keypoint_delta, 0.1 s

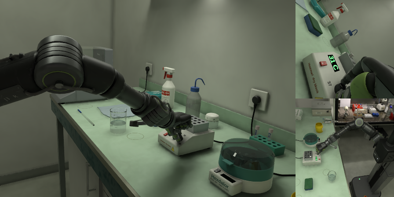R 127 343 811, 38 89 23, 40 -38 83, 7, tips 15 33 114, 20 63 112, 7 50 62, -12 47 56, -26 44 52. Camera 414, 1 26 97, 100 -5 0

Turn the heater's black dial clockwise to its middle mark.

R499502501500498507497503493t505517495i501491497m500500500r500501499l500500499
